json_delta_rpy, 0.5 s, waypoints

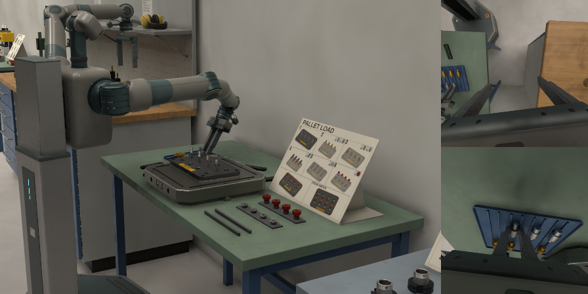R 636 -39 28, -53 4 -85, -8 -100 0, 25. L 540 469 393, 0 0 -100, 0 100 0, 128. Base. Camera -980 -2135 703, 61 75 -24, 78 -63 0

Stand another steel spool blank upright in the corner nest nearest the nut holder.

{"right": {"position": {"x": -19.0, "y": -32.5, "z": 50.4}, "rotation": {"roll": -0.5, "pitch": -8.8, "yaw": 6.6}, "grip": 0.00}, "left": {"position": {"x": 0.0, "y": -0.1, "z": 0.0}, "rotation": {"roll": 0.1, "pitch": -0.1, "yaw": 0.0}}, "base": {"forward": 0.0, "left": 0.1, "turn_left": 0.0}}
